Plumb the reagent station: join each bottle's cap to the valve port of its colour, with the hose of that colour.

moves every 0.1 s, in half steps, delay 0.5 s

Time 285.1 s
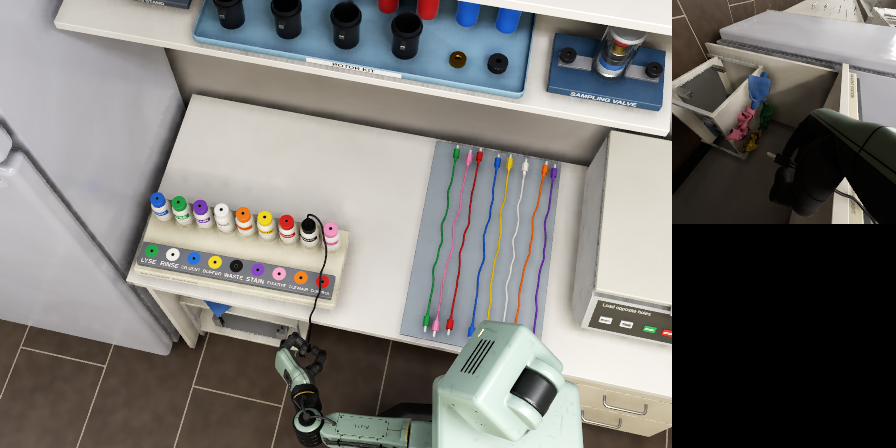C566 R474973379545544578413504548006t522537629i524572631m508553590r486548580e556916310

Rm500500496r500500496
Rt504525487i505478487m500500496r500500497
Rm500500496r500500497
Rm500500496r500501497
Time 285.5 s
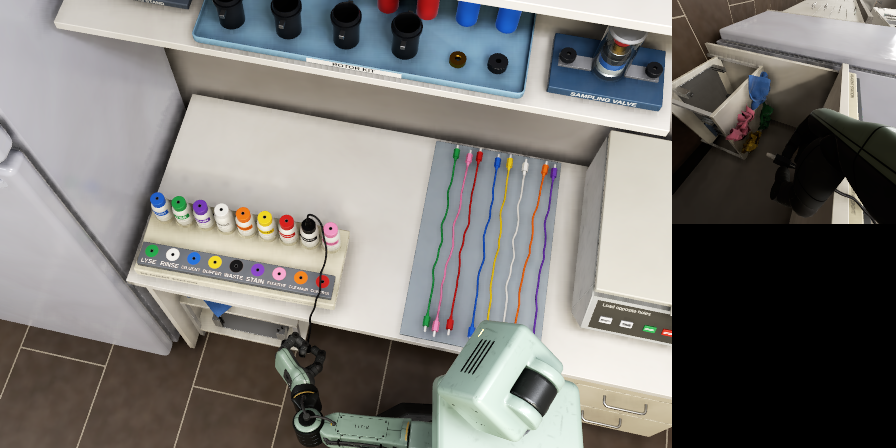C566 R474973379545544578413504548002t522539628i525568630m508552589r486548579e556916310

Ri505478486m500500496r500501497
hold
Rm500500497r500501497
hold
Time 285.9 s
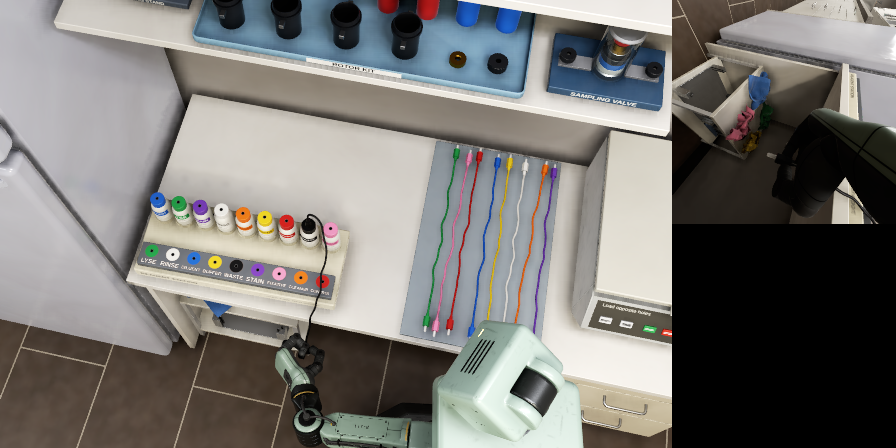C566 R474973379545544578413504548000t521541627i525567629m508552583r486548574e556916310

Rm500501498r500501498
R498494498
R497480493m500502499r500501499
R496470491
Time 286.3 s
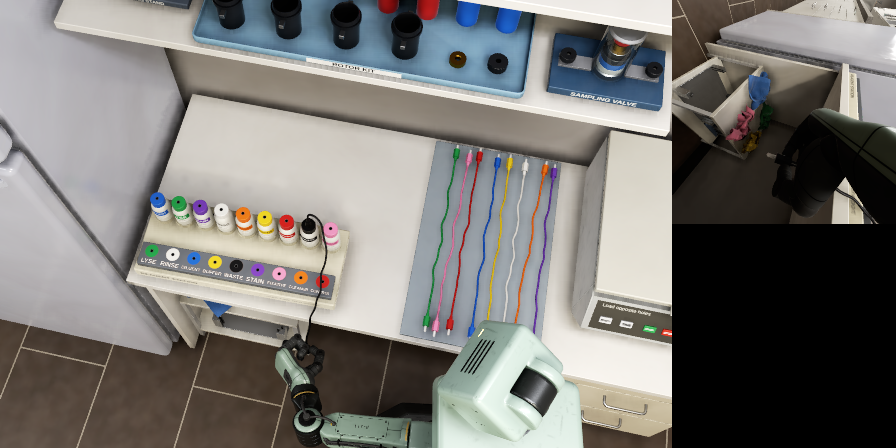C566 R474973379545544578413504548000t521541627i525567629m508552579r486549570e556916310

R496468491
R495476493
R497488495
hold
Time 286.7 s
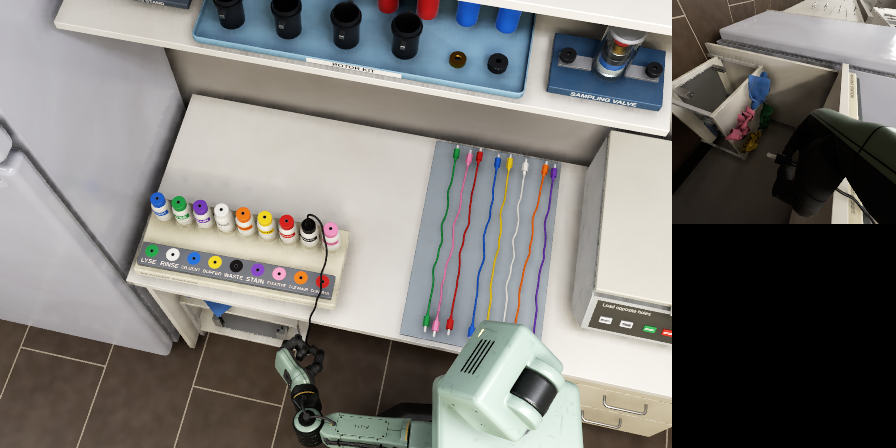C566 R474972379545544578412504548000t521541627i525567629m508553577r486551568e557916310

hold
hold
R496488501502498500500
R487472502504496501500
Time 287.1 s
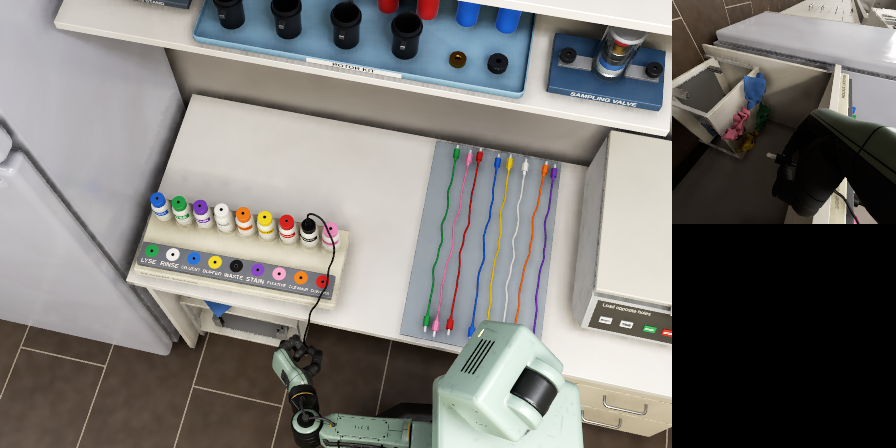C566 R473966377545545578412504548000t521541627i525567629m508554576r486551567e557916310

R477448504506494501500
R469428504507492504500
R462414505507492504500
R458406506510490502500
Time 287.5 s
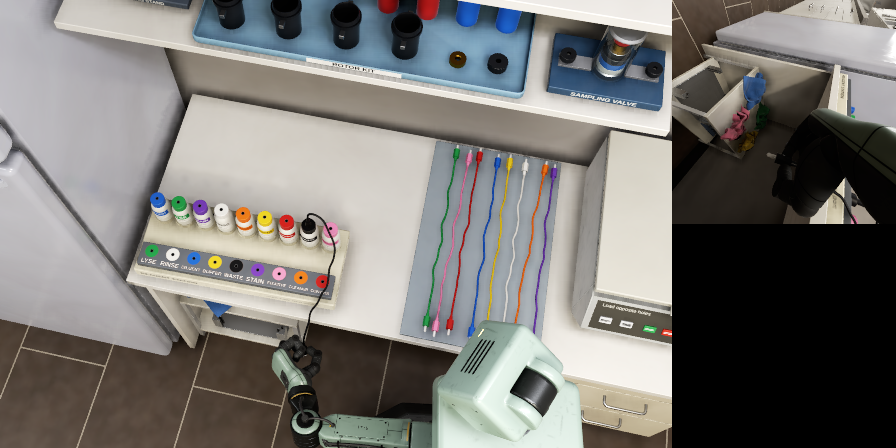C566 R472965377544544578412503548000t521541627i525567629m508554576r486551567e558916310

R453406511510490502500
R449410519510490502500
R444416528511488504500
R440422535511488504500
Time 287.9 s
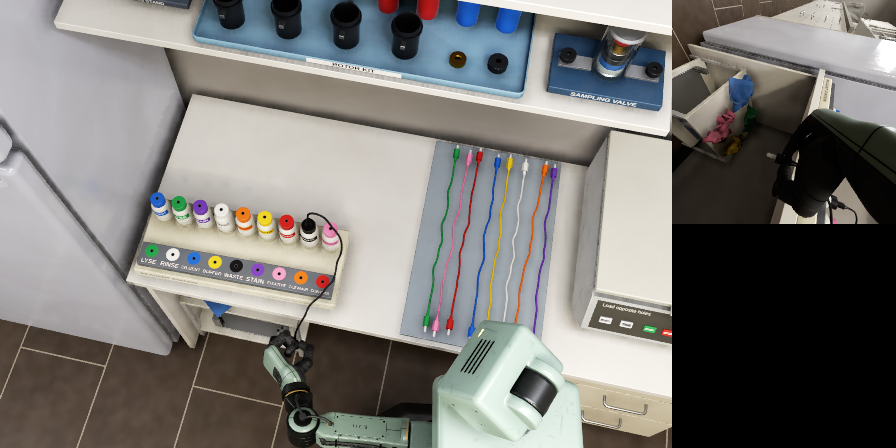C566 R465950378539541582410500543000t521541627i525567629m508554576r486551567e556916310

R439426541510490502500
R437428543510488502500
R435426542511488504500
R439428543511488504500
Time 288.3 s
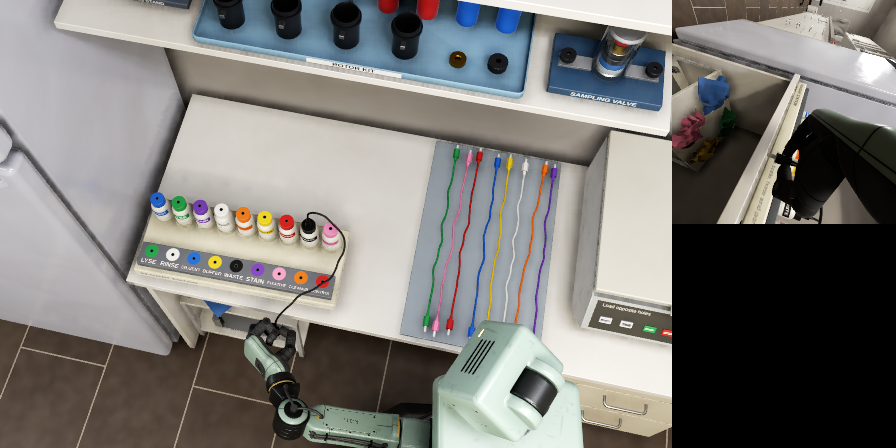C566 R454930382531536588407495535000t521541627i525567629m508554576r486551567e550916311

R446438546510490502500
R456452548508490502500
R474472550
R491490547502496502500
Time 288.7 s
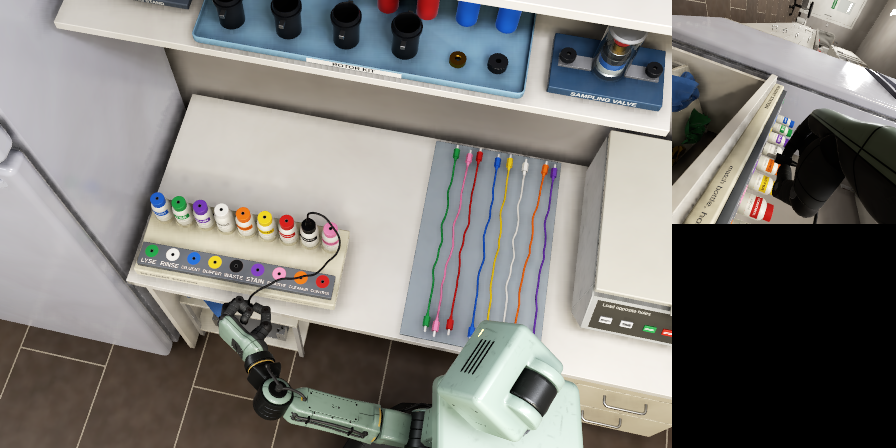C566 R439913392523529593404490527000t521541627i525567629m508554576r486551567e538914314

R499500536
R504504523
Rt506524487
R502504502
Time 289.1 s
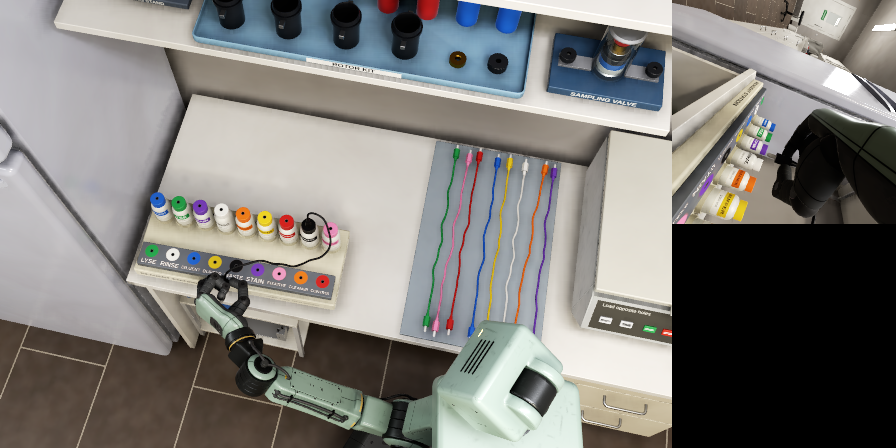C566 R430902403518524595403488521000t521541627i525567629m508554576r486551567e528912318

hold
hold
hold
R500512498500500498500
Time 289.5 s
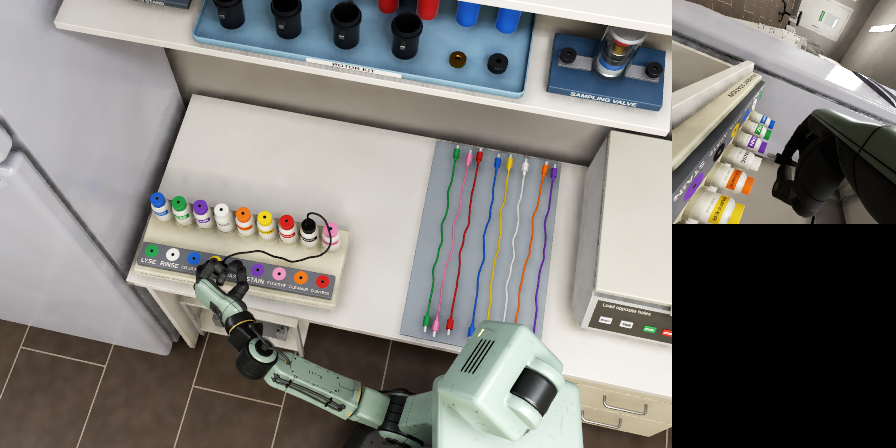C566 R430903408516524596403487520000t522541627i525567629m508554576r486551567e528912320

R498528500
R498546500501500496500
R500556502499498494500
R500554508499498494500
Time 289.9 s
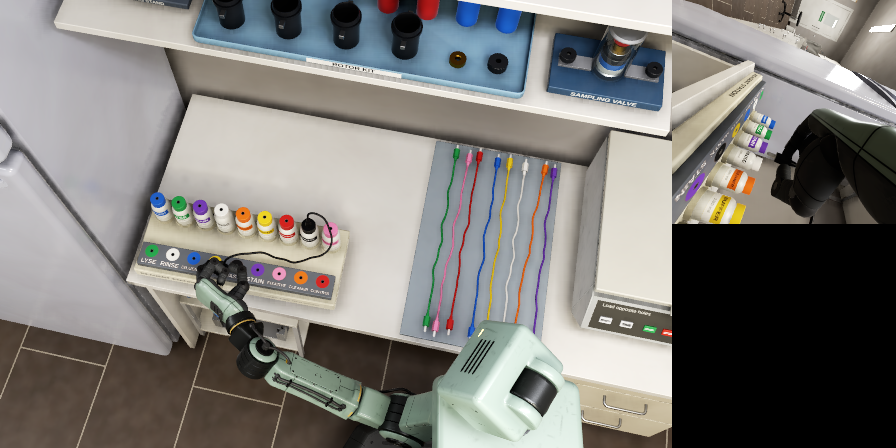C566 R430903408516524596403487520001t523541627i525567629m508554576r486551567e528912320

R503546517
R507532528
R508518534
R508508534500500500500
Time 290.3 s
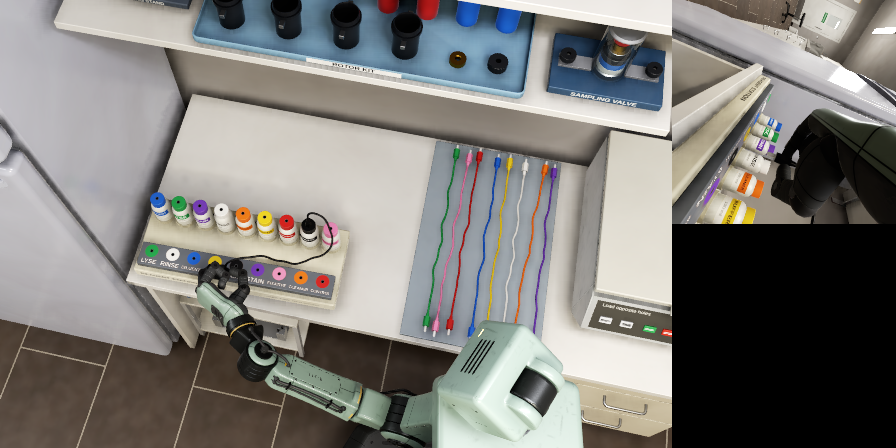C566 R429912408517524596402490519001t523541627i525567629m508554576r486551567e529912320

R508504532
R504502523
R502504513
R501506504
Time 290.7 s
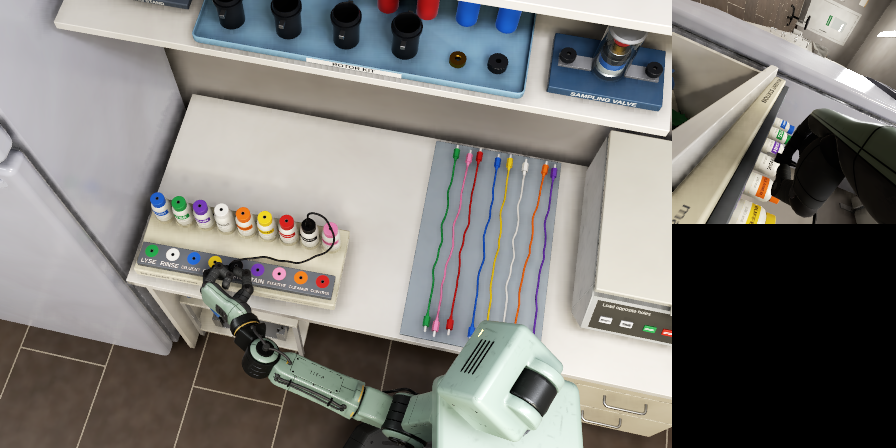C566 R430919414517523596402492519001t523541627i525567629m508554576r486551567e530912321

R502506500
R500508498
R500510500
R500508500
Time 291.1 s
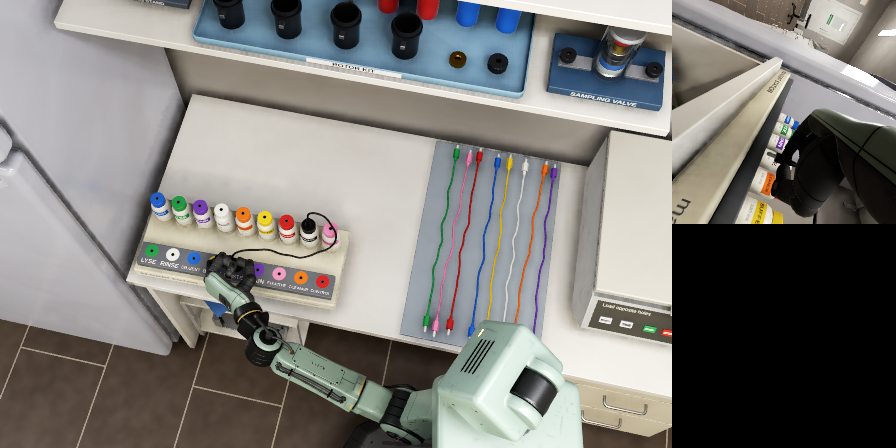C566 R431920419517523596402492519001t523541627i525567629m508554576r486551567e529912323

R500508500
hold
hold
R502510500
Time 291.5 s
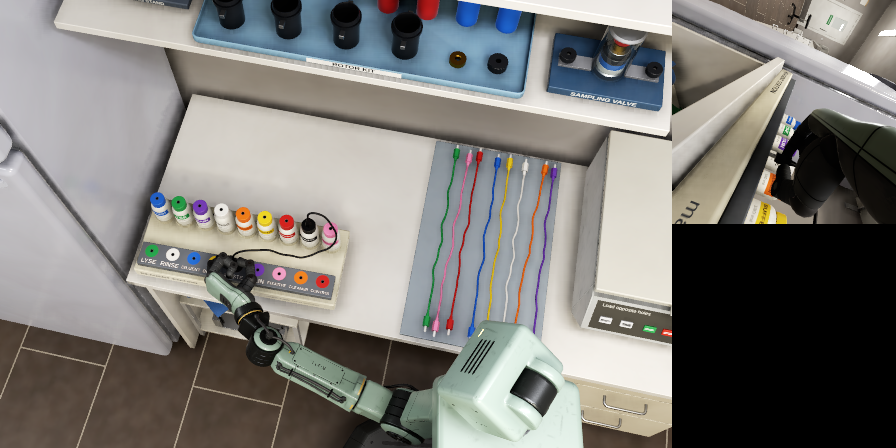C566 R431922419517523596402492519001t522541627i525567629m508554576r486551567e529912323

R502512500
R504516501
R504520501500502502500
R504524499
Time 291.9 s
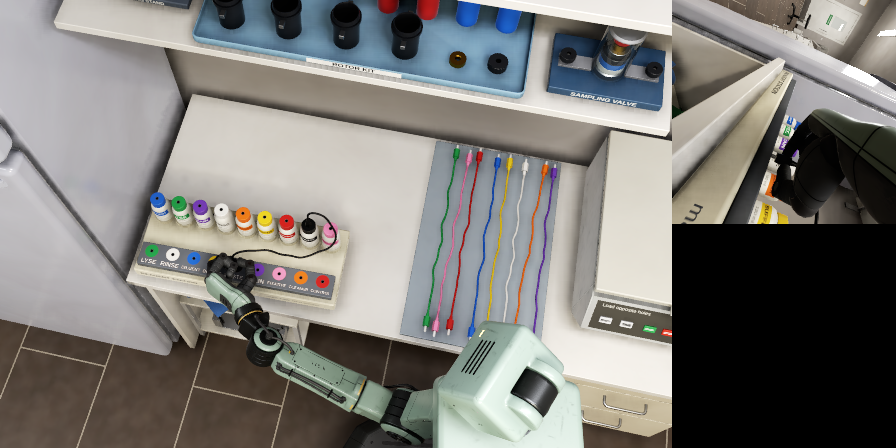C566 R431922419517523596402491519000t522541627i525567629m508554576r486551567e529912323

R504524499500500500500
R506528499500500500500
R506532501t505523487i505477485
R506534501500500500500
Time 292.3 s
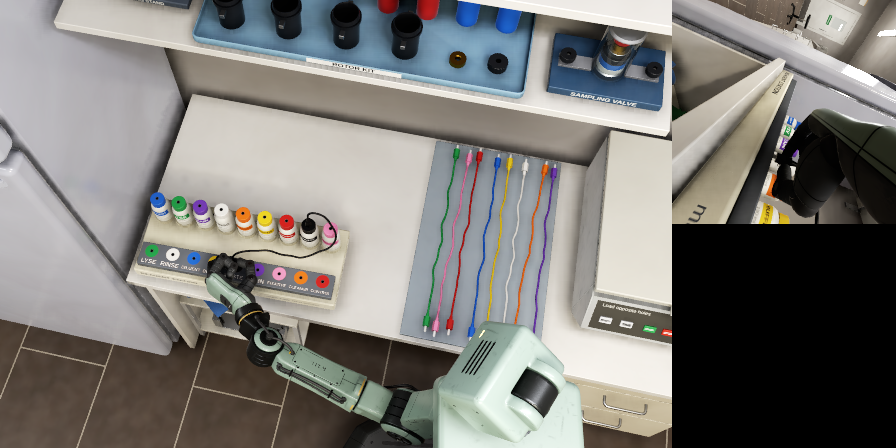C566 R432924419517524596402490520000t522541627i525567629m508554576r486551567e529912323

R506536499
R507538497
Rt507521490i505475483
R502524492
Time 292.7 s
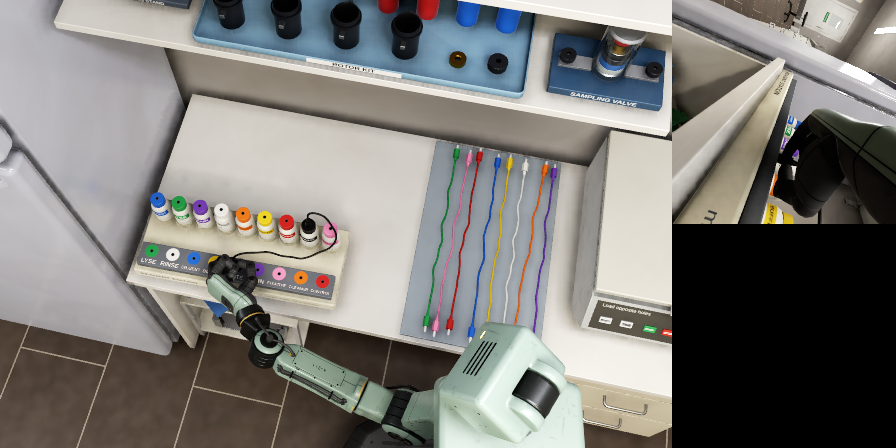C566 R432925419517523596403488520000t519543626i525567630m508554576r486551567e530912322

R500516492499500496500
R497506493499500494500t508520491i506474481
R497500493
R497500493501500496500
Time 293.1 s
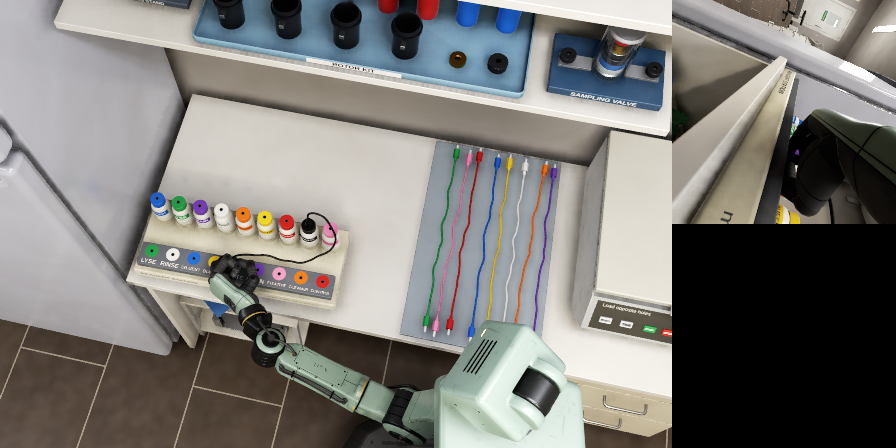C566 R433927420516524596403487520000t518547623i525566631m508554576r486551567e530912322

hold
hold
R497502495t505515493i505479486
R498502498500500498500t502505498i502492496
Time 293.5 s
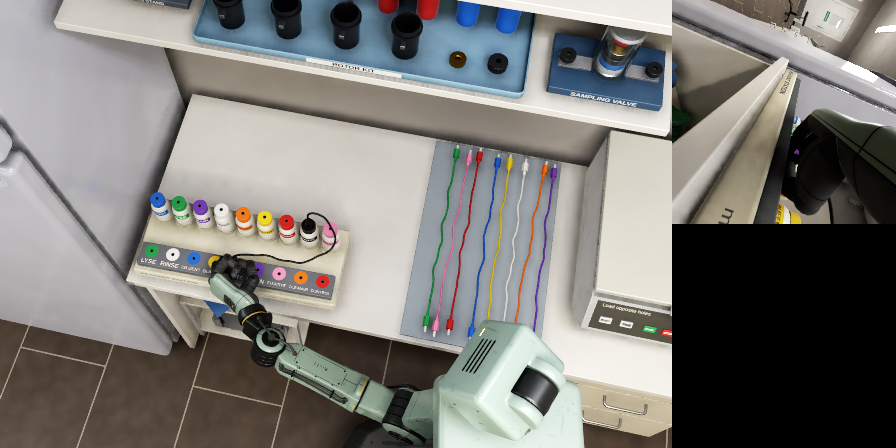C566 R433927420517524595403489520000t519548624i525566632m508554576r486551567e530912322

R499494496501500496500t500499500i500499500
R497488495499500494500i500500499
R495480493499500494500i500500499
R494474491501500494500t500500499i500500498
R494476491501500494500t500499499i500502498
R493480493501500494500t500493500i499506497m500499504r500499503
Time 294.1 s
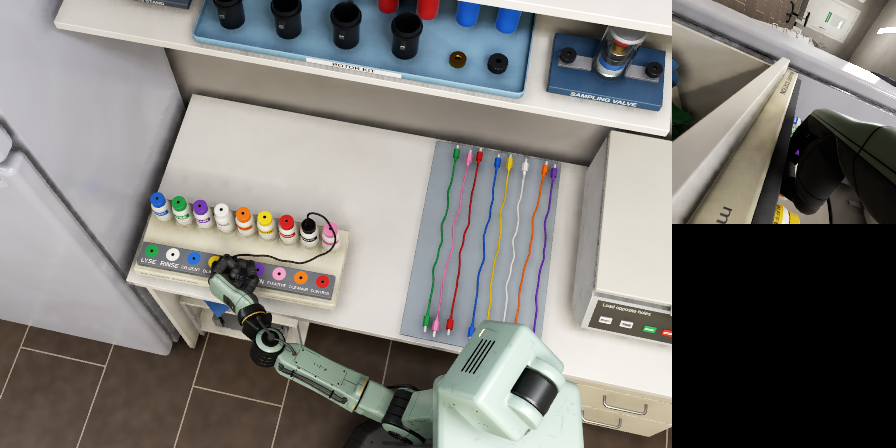C566 R433927420517524596402490520000t519547624i525567633m508554576r486551567e530912322

Rt502489503i499509497m500499507r500498507
Ri499507499m500500507r500497508
Rt503496503i500502500m500500507r500498508
Rt501501501m500499506
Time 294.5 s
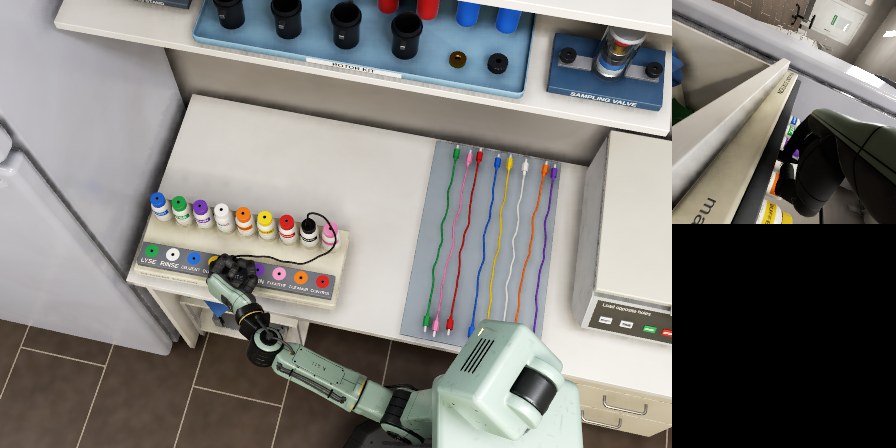C566 R432923419518523596402495520000t519544625i524570633m508554576r486551567e529912323

Rm500499505r500500503
Rt500501500i500499500r500500502
R500502500t500504500i500495500
R500504500m500500501
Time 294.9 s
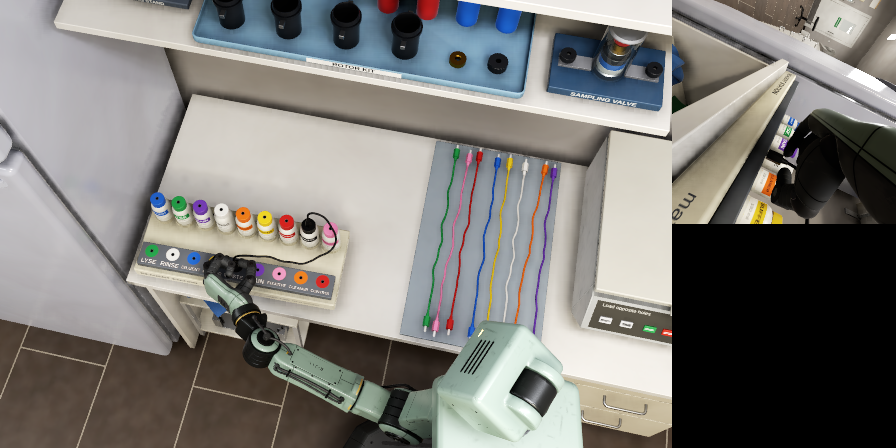C566 R431921418519522596402497520013t521534628i523578630m508554583r486548575e528912323

Rt500504500i500495500
Ri501495500
Ri501495500
Rt500502500i500495500
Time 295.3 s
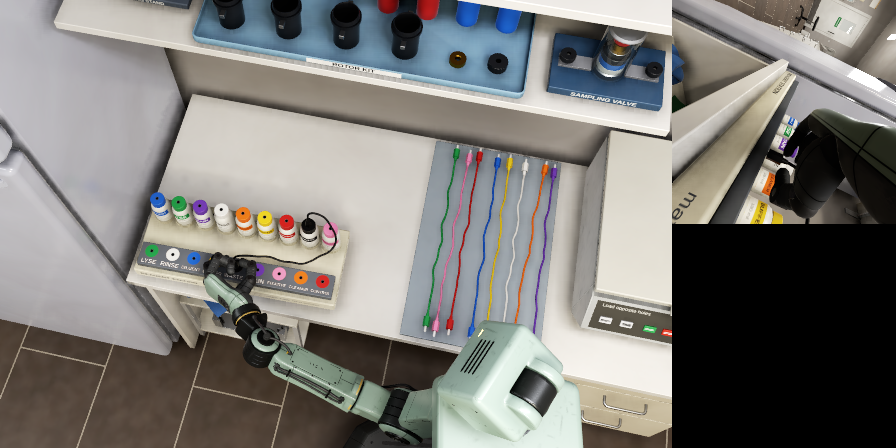C566 R431921418519522596402497520010t522535628i524577630m508552589r486548579e528912323

Rt501503500i500500499
Rt501504500i500501499
R502504500500500502500t501503499i501495498
R502506500499500504500t501510494i502487494m500500497r500501497
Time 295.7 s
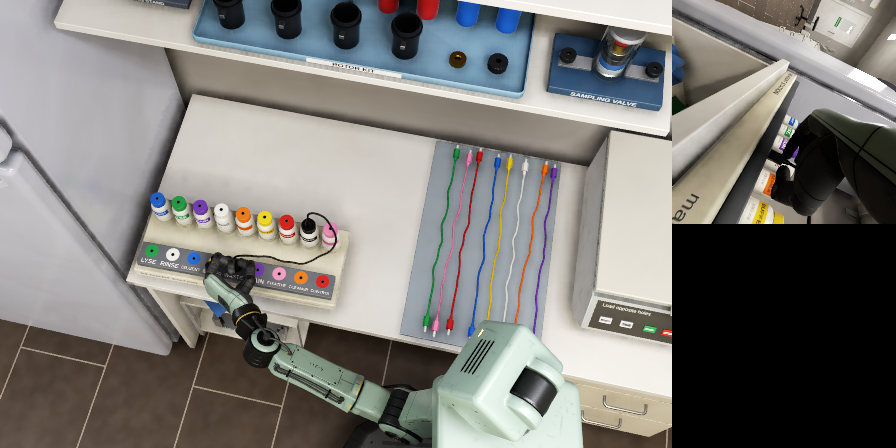C566 R431922418519522596402497520003t522539629i524570631m508552590r486548580e528912323

R502510500501500504500t502517490i504481489m500499496r500500496
R502514500501500506500t503520488i504480487
R504520499501500506500t503519490m500500496r500500497
R504524499501500506500i504480488m500500496r500500497
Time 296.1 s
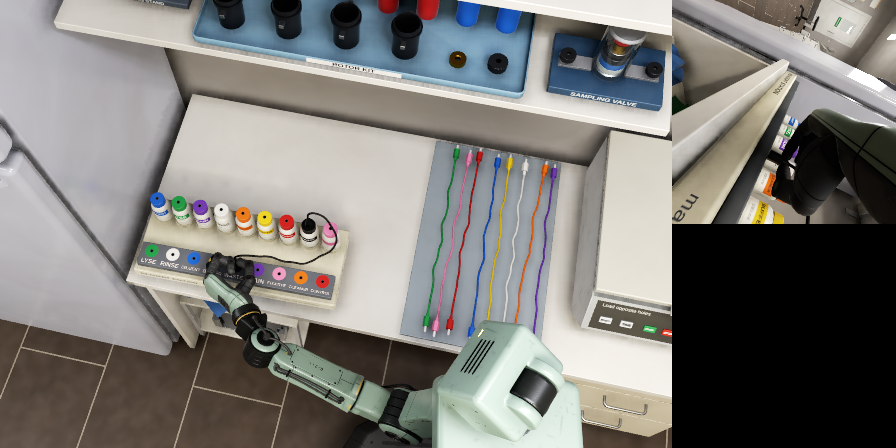C566 R431922418519522596402497520000t522542629i524569630m508552590r486548580e528912322

R506528499501500506500m500500496r500500497
R506532499501500506500t504517491m500500496r500501497
R508536500499500504500m500500496r500501497
R508540500499500504500
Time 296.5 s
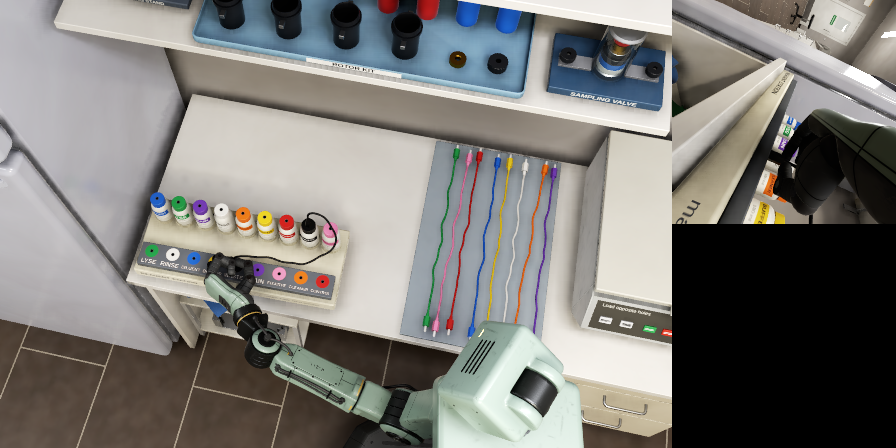C566 R431922419518522596402491520000t521545626i525566630m508552586r486548576e529912322

R508542500500502502500t506518490i505478486m500501497r500501497
R508544500500502500500
R508544500
R508544500499500496500m500501498r500502498
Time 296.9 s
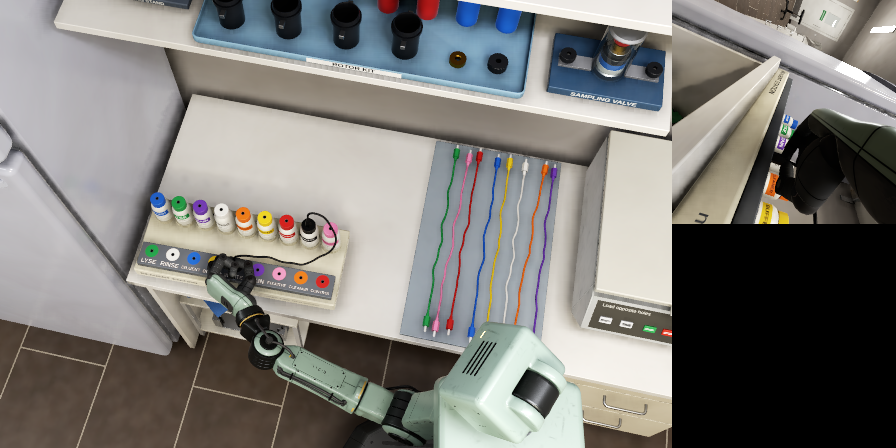C566 R432923418516522596403484519000t519546626i525567631m508552580r486549572e530912322

hold
hold
R508540502t507515492i504479487m500500501r500500501
R508536502t506505497i502490493m500499506r500498505
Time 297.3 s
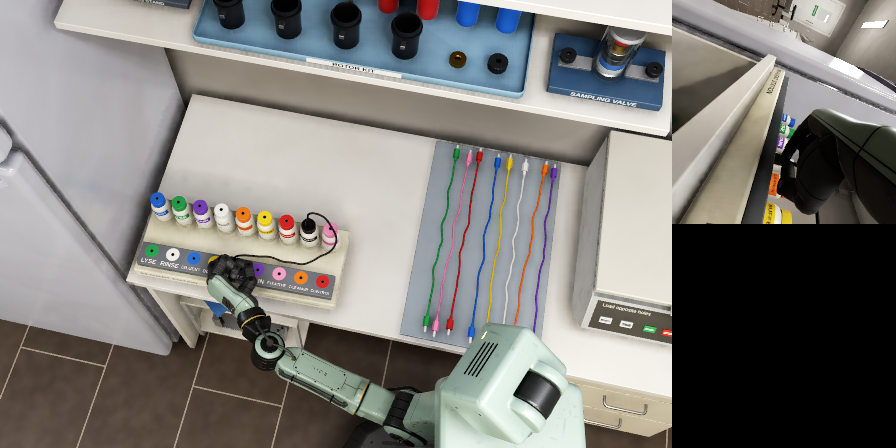C566 R432923418515522596404479520000t517547626i524568631m508553577r486550569e530912322

R506530501t505494501i500504498m500498509r500497510
R504522501t504490503i499508499m500500507r500499508
R500510498t505489503i499508500m500500505r500499507
R495482493t503493501i499506500r500499504
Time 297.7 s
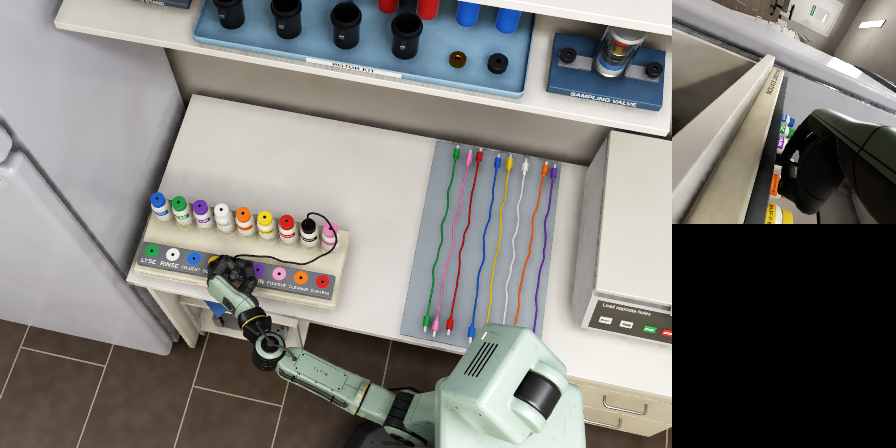C566 R432923418515522596404479519000t517547626i524568631m508554575r486552567e531912322

R496478481t502498500i500502500m500500505
R493484472i500499500
R490486459t500501500
R491482443
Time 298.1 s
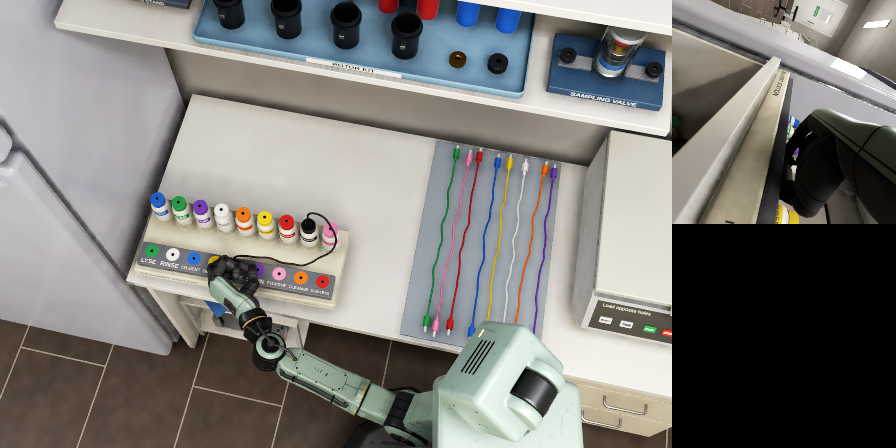C566 R432926418515523596404481520007t521538629i524576630m508553584r486549577e531913321

R500476429500504498500
R514472419500508498500
R542478423499516496500
R569486430500522492500
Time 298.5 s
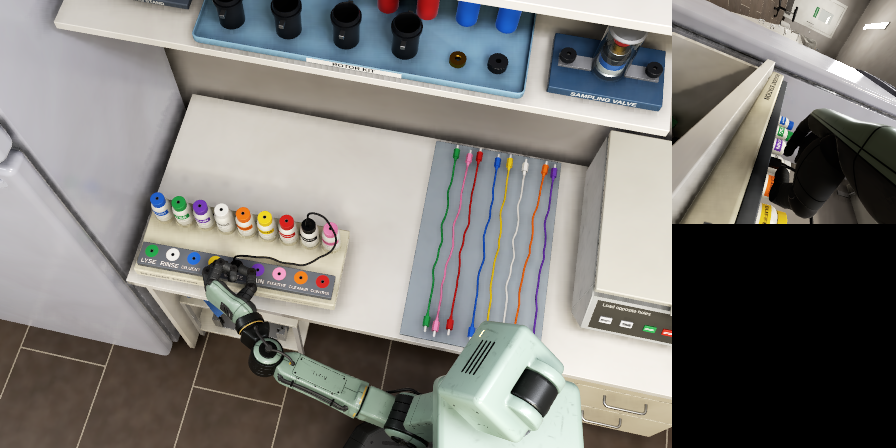C566 R430922412515522596404481520010t523536629i523577630m508553589r486548580e531913320

R584492435500526492500
R594494437498528491500
R596494437498530491500
R595496439496530491500
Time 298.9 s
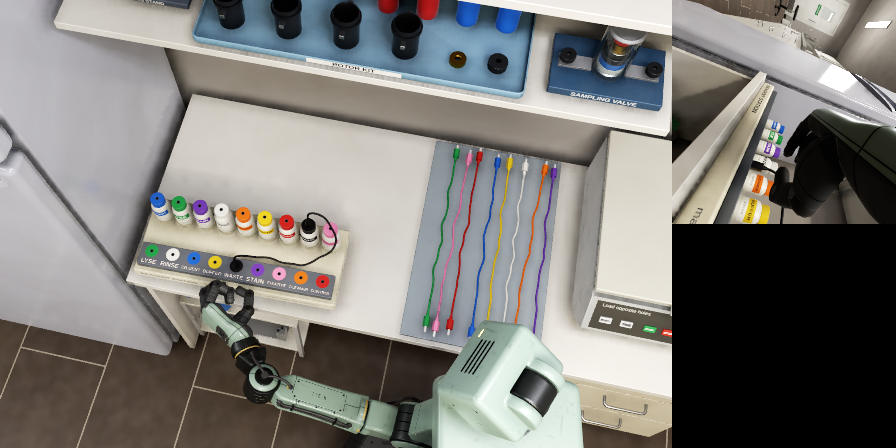C566 R434916396521522595405483525010t523536629i523577630m508553589r486548580e535914315

R595496439496530491500
R597494440495532493500
R595494441493532495500
R597494444491532494500
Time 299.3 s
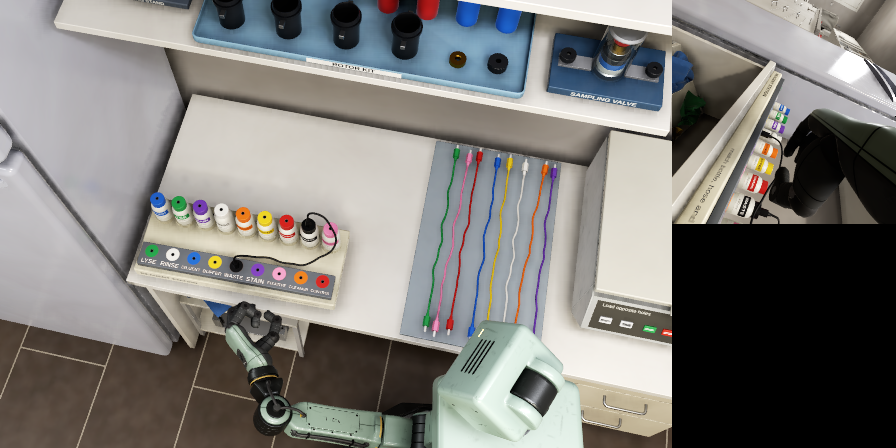C566 R455914381540522589410489543010t523536629i523577630m508553589r486548580e544915311

R598492460488532498500
R599490483485530505500
R601488514484528511500
R603486536480528517500
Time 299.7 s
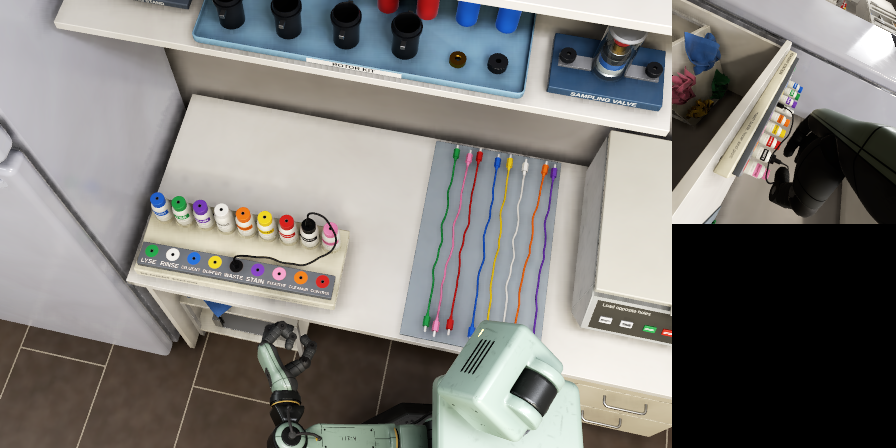C566 R477913367558523578421495561010t523536629i523577630m508553589r486548580e551916310

R599486546482530519500
R592486549486532518500
R585488547491532517500
R575488541493530517500
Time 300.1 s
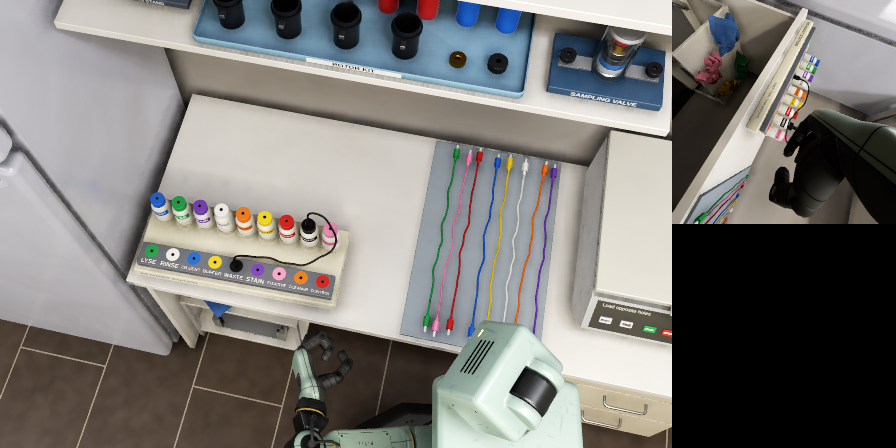C566 R499911363571533562435500576010t523536629i523577630m508553589r486548580e560915311

R572488539493530517500
R570490538495530515500
R568490538499530514500
R566490537499530514500
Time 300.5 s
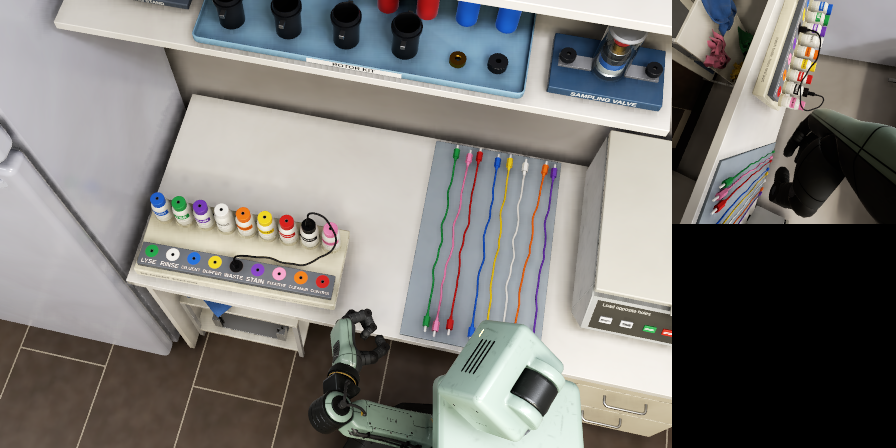C566 R520909372577550540453502588010t523536629i523577630m508553589r486548580e566915308

R566490537499530514500
R566490537501532515500
R568490538501532515500
R568490538504530513500
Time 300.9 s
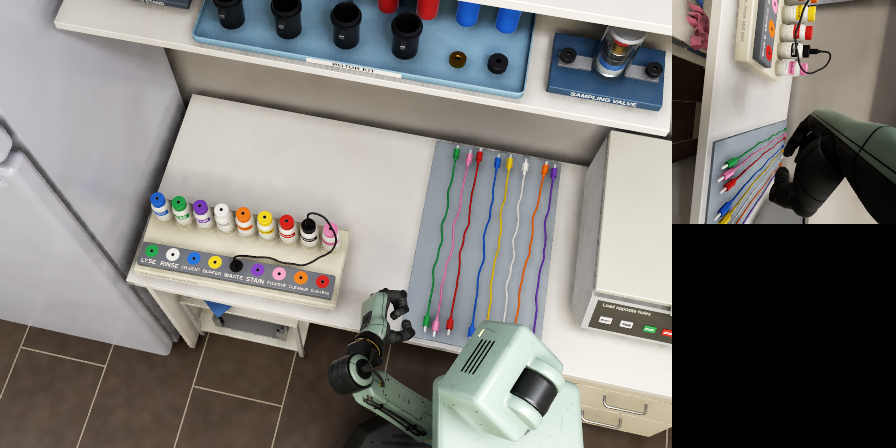C566 R535908379577561519474502597010t523536629i523577630m508553589r486548580e564915305

R570490540506530513500
R571492544506532513500
R565494552509534516500
R552498567519540520500
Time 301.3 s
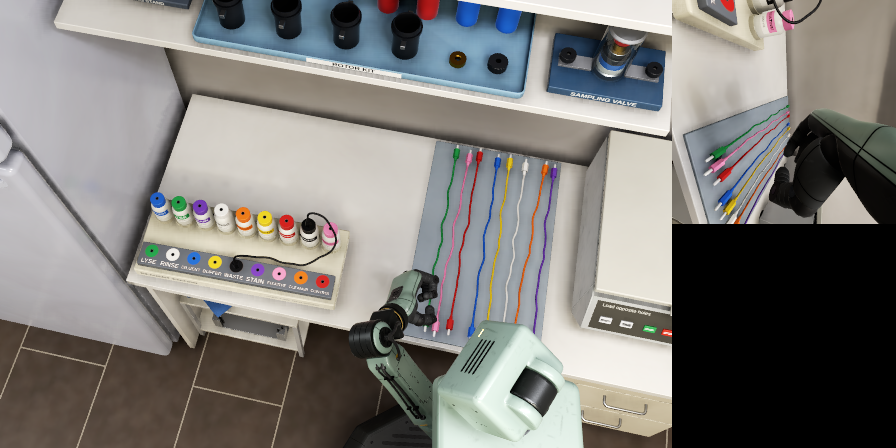C566 R549906386572570501498501600010t523536629i523577630m508553589r486548580e558916307

R537502581528544524500
R523508592534544525500
R511512598536546523500
R507514601538546524500
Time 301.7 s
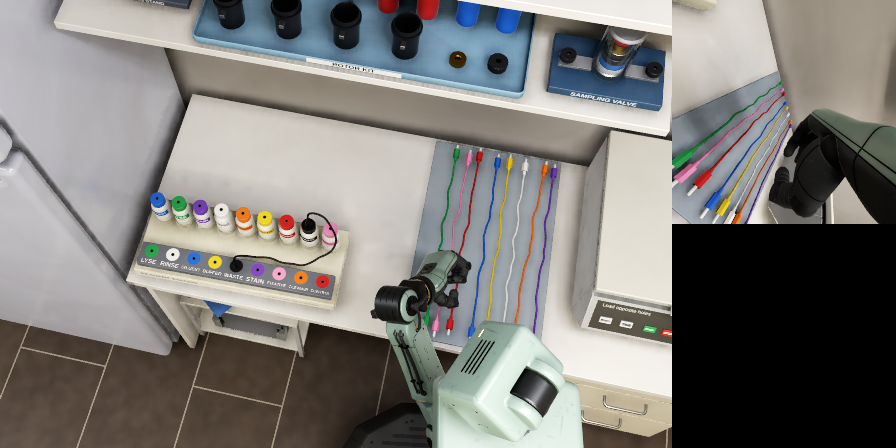C566 R563905395562578487522499598010t523536629i523577630m508553589r486548580e552916315

R506514603538546526500
R508514604538546526500
R508516605538546524500
R508516605536546523500
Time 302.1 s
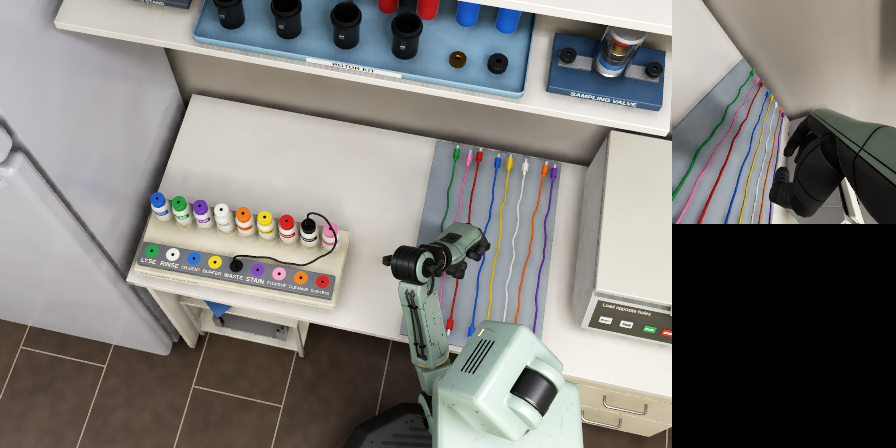C566 R568907414541590488555486583010t523536629i523577630m508553589r486548580e549914331

R506516605534544523500
R506518605532544523500
R506518605529546520500
R505516599525544517500
